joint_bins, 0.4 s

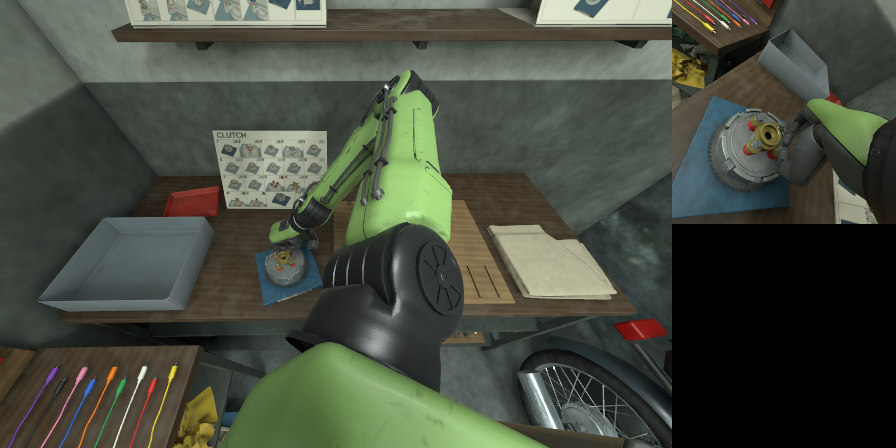R joints -53 100 121 -22 79, 372 -349 97, 3 -9 -100, 93 38 -1, 0, tips 18 35 106, 19 56 108, 6 44 66, -10 41 58. Torso joints 806. Base. Head -66 52. Camera 81 -69 704, 25 -56 -79, -91 -41 0

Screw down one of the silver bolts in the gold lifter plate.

126 127 131 113 177 0 128 128 128 128 128 128 128 129 126 128 129 127 128 128 128 128 128 128
